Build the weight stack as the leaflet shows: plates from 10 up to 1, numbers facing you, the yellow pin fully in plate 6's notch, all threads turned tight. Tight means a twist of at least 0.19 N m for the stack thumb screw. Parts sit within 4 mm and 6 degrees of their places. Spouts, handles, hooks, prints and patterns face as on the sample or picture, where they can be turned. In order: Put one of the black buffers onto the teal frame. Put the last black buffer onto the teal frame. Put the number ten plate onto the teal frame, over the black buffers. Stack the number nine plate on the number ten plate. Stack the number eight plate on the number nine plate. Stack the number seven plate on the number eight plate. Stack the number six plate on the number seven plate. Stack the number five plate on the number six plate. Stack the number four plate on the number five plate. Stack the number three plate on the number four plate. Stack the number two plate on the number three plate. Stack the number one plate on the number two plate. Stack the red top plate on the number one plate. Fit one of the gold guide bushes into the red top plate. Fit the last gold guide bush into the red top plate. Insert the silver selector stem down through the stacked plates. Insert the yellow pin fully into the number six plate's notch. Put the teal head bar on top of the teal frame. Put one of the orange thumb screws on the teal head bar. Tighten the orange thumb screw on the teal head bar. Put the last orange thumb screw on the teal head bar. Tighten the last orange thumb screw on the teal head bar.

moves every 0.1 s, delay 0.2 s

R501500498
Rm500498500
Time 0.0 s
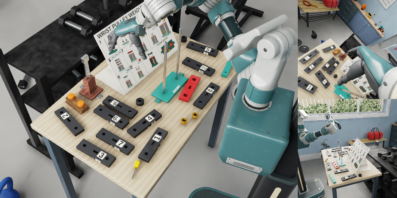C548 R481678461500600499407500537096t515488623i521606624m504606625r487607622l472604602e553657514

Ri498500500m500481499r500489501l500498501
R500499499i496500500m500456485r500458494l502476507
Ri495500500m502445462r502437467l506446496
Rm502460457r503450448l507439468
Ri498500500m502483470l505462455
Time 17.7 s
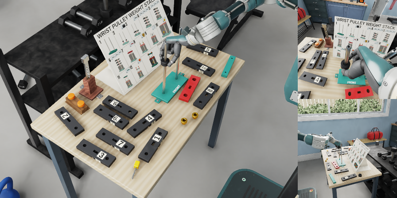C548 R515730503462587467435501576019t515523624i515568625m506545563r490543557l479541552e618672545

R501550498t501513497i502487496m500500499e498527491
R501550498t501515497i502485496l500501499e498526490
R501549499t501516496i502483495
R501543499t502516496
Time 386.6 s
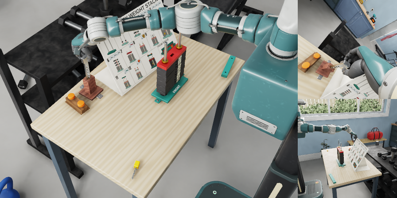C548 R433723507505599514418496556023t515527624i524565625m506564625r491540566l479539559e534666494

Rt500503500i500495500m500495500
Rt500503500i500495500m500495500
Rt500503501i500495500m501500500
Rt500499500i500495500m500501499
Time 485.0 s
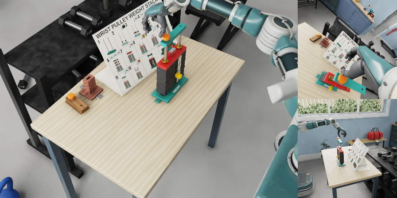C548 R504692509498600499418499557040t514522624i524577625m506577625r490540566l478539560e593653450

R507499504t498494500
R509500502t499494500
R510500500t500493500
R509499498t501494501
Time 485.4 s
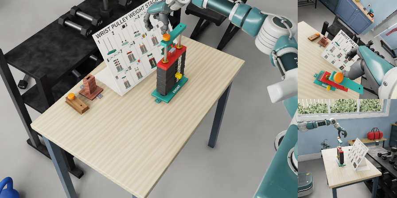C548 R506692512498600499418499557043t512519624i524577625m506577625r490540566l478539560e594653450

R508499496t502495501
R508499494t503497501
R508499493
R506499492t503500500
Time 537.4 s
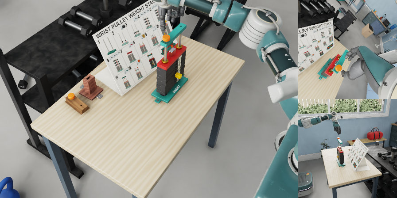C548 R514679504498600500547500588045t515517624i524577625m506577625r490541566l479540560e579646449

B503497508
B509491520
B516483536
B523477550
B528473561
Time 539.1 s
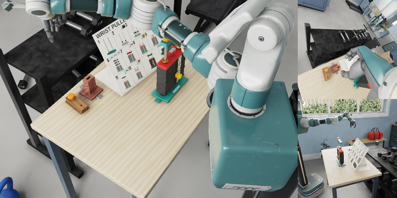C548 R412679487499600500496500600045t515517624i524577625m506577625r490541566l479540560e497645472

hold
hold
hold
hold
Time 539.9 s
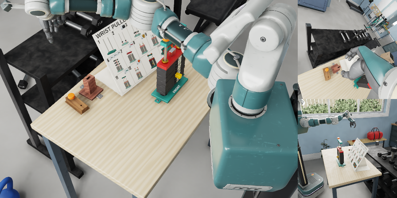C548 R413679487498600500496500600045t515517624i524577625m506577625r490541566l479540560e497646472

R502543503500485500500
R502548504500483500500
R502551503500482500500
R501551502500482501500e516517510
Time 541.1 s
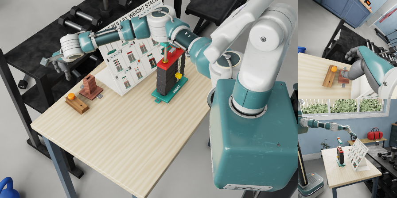C548 R413737491499600499433500574045t515517624i524577625m506577625r490541566l479540560e512667481

R501517500
R501505500500498500500
hold
hold
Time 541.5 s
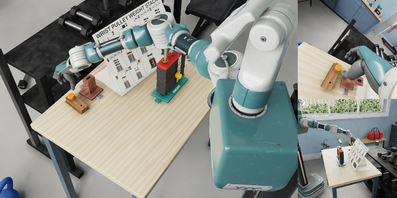C548 R413748492499600500423499564045t515517624i524577625m506577625r490541566l479540560e512671480

hold
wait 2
R502513498
R502526498e491510492
R502531499
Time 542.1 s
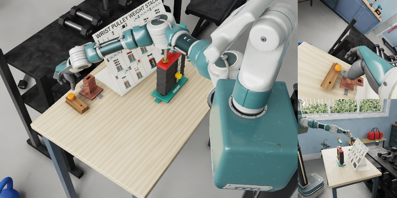C548 R413750492499600500423499564045t515517624i524577625m506577625r490541566l479540560e511672480

R501526499
R502522499
R502516499
R502509498
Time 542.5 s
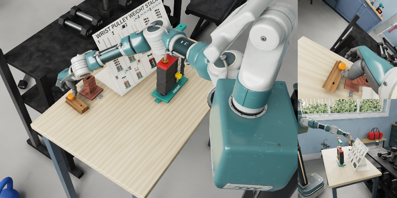C548 R413761492499600499423499564045t515517624i524577625m506577625r490541566l479540560e508677476

hold
R501499499
hold
Rt500503500i500498500m500497500
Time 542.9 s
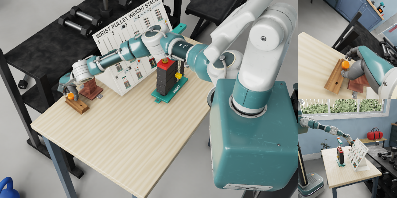C548 R413765492499600500423499564045t515517624i524577625m506577625r490541566l479540560e508678475

Rt500508500i500492500m500492500
Rt500512500i500488500m500488500
Rt500505500i500495500m500496500
Rt501506499i499498500m500497499l500500499
Rt501513497i499495499m500494498r500500497l500500497
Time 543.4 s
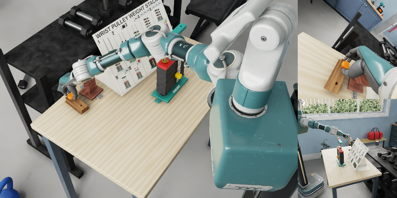C548 R413764492499600500423499564026t515526625i524567625m506567625r490541566l479540560e508678475

Rt502521493i499490497m500489496
Ri499490497r500500497
Rt501519494i499490497m499489496r500500497l501500498
Rl501501498
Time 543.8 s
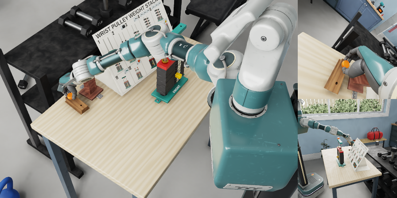C548 R413764492499600500423499564022t516530623i524566625m507566625r490541563l479540557e508678475

Rr499500497l500501498
Rr499500497l500500498
hold
R501497499r500501497l500501498e501503501
R501488499
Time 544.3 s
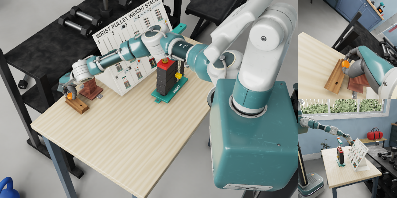C548 R413764492499600500423499564021t515529624i524566625m506565625r490540559l479540554e508678475

R501477499
R501465499r500501499l500501499
R502457498500499500500
R501450497500493500500
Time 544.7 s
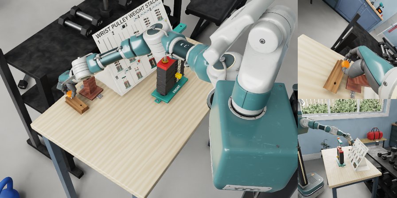C548 R413756492499600500423499564021t515529624i524566625m506565625r490541557l478542552e510675478

R501448497500487500500r500501499l500500499
R500447497500483500500
R501447496500481500500e511480509
R501446496500480500500e511480508
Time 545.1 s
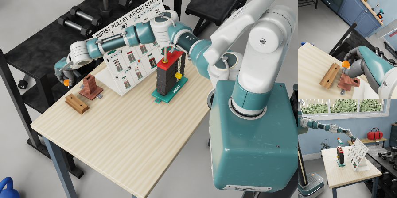C548 R413738492498600500416499554021t515529624i524566625m506565625r490542556l478542551e517667484

R501446497500481500500e509482506
R501447496500481500500
R500446496500481500500
R500447497500480500500
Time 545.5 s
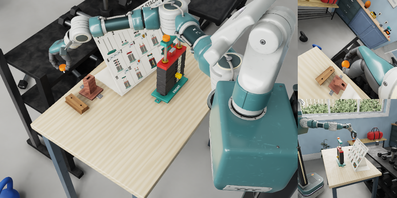C548 R413716491498600500404498529021t515529624i524566625m506565625r490543556l478542551e521659487

R500447496500480500500
R501448496500481500500
R501450496500482500500
R501458496500485500500
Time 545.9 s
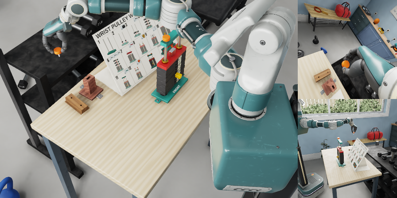C548 R413694490498600499400498501021t515529624i524566625m506565625r490543556l478542551e520654486

R501469496500489500500
R501483498500494499500
hold
hold
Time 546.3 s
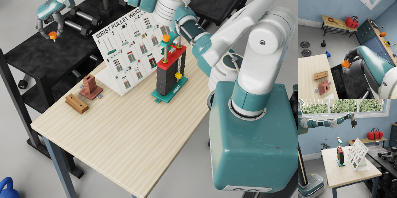C548 R413678489498600499402498481021t515529624i524566625m506565625r490543556l478542551e515651484

R502499499
B499500499
B496501492
B489503480
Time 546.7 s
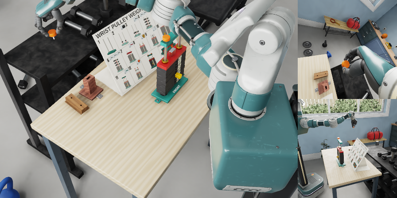C548 R413677489499600499402499481021t515529624i524566625m506565625r490543556l478542551e515651484

B481506464
R505497499500500501500 B474508450
B468510439
R502499498 B464511431
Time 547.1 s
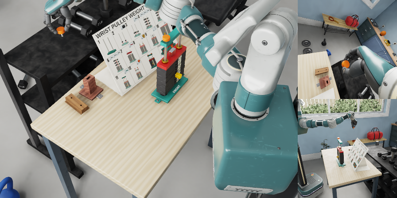C548 R427678497499600499401499488021t515529624i524566625m506565625r490543556l478542551e534651486

B461513427
B461513425
B461513426
B464512430
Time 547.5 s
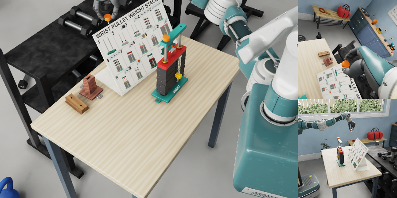C548 R472677516498600499400499508021t515529624i524566625m506565625r490543556l478542551e575651483

B468511437
B474509448
B480506461
B487503476
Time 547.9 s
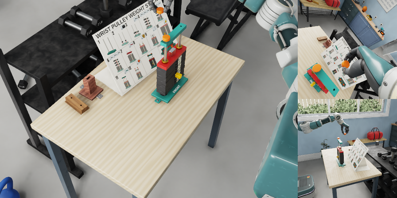C548 R518677525498600500404498528021t515529624i524566625m506565625r490543556l478542551e609651473

B495501490
hold
hold
hold
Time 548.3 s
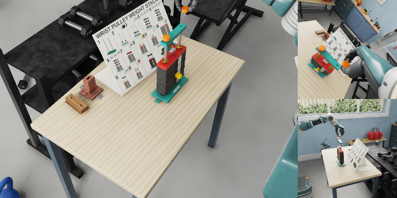C548 R533677526498600500406498534021t515529624i524566625m506565625r490543556l478542551e617651470

hold
hold
hold
hold
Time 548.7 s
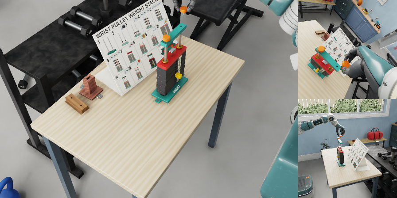C548 R532677526498600500406499533021t515529624i524566625m506565625r490543556l478542551e618651470

hold
hold
R500499498
R498503497
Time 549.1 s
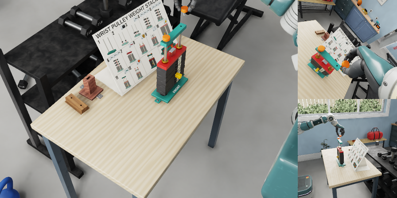C548 R532677527498600500406499533021t515529624i524566625m506565625r490543556l478542551e618651470

R494512495
R493519495
R496522497
R500516498t500518494i498490497m501490496
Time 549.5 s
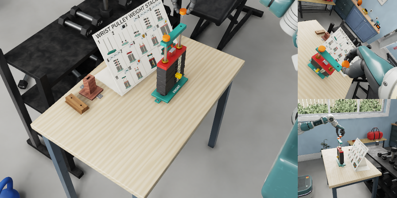C548 R530682526498600500406499533021t515529624i524566625m506565625r490543556l478542551e617653470

R501508498
hold
hold
hold
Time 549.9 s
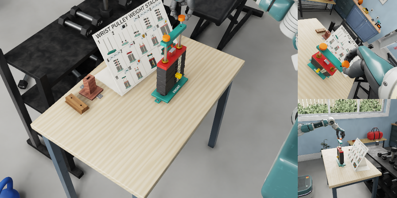C548 R530687526498600500406498533022t515529624i524565625m507566625r490543556l478542551e618654470

hold
R501501498
R500503498
R500505498
R500505498
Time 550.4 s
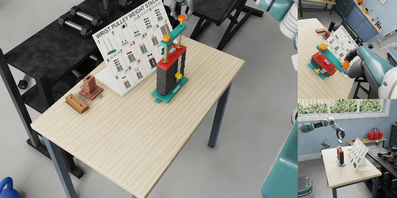C548 R530687526498600500406499533022t514529624i524565625m507566625r490543556l478542551e618655470

R500504498
R500504498t502519494
R500504498
R501503498
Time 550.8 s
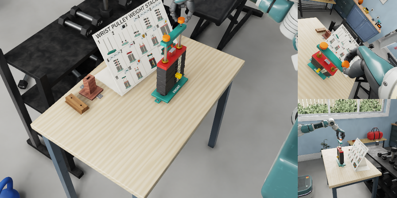C548 R529690526498600500406498533022t514529624i524565625m507566625r490543556l478542551e618655470

R501501498
hold
R500499498
hold
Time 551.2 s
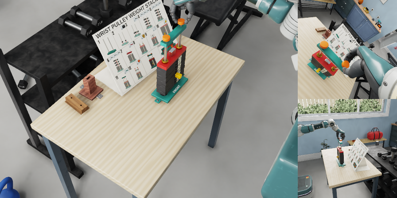C548 R530691526498600500406499533022t515529624i524565625m507565625r490543556l478542551e619656470

hold
R500501498
R500502498
R500503498
R500503498
Rt503520494i498492498
hold
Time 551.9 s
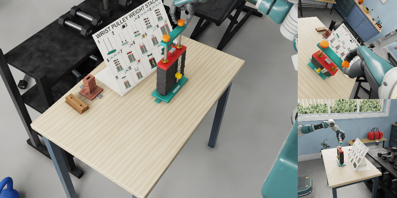C548 R530692526498600500406499533022t515528624i524565625m507565624r490543556l478542551e619656470

hold
R500501498500507500500
R500501498500516500500
R500501499500527499500
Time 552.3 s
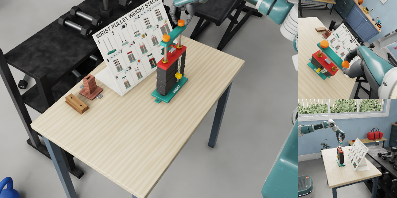C548 R529692526498600500407498537022t515528624i523565625m507565624r490543556l478542551e619656470

R500501499500534499500
R500501499500529500500e500495501
R499501499500519500500
R500501499500509500500
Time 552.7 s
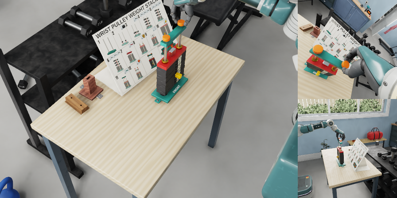C548 R529692526498600500426499567022t515528624i523565625m507565624r490543556l478542551e621655470

hold
R500501499500501500500
hold
hold
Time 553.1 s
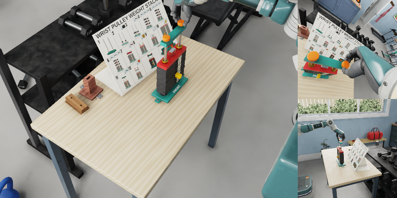C548 R529692526498600500435499576022t515528624i523564625m507564624r490543556l478542551e621654470

Rt501516496i500495499m499494498
Rt500505499i500498500m500498500
Rt500499500i500501500m500501500
Rt500499500
Rt500499500i500502500m500502500
Rt500499500i500503500m500503500
Rt500495499i500506500m500506500r500499502l500499501
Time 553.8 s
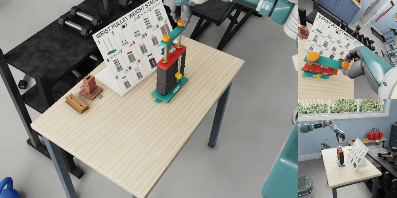C548 R529693526498600500435499576026t515525624i523565625m507565624r490543556l478542551e620654470

Rt500490499i500510500m500510500r500497503l501497503
Rt500492500m500508501r500498506l501498505
Rt500496501m499505501r500499504l501499503
Rl500501504
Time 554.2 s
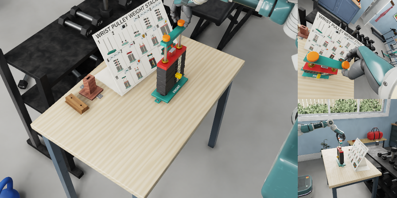C548 R529693526498600500435499576041t515518624i523574625m507574624r490540558l478540553e621654470

Rt500501500i501501500r500501504l500500503
Rm500501500l500500503
R499498500
R498498501r500500502
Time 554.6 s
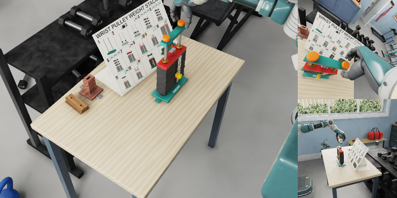C548 R529693526498600500435499576046t515516624i524577625m506577625r490541564l478540558e621654470

R497498502l501500501
R497498503r500499501
R497497504l500499501
R497497504
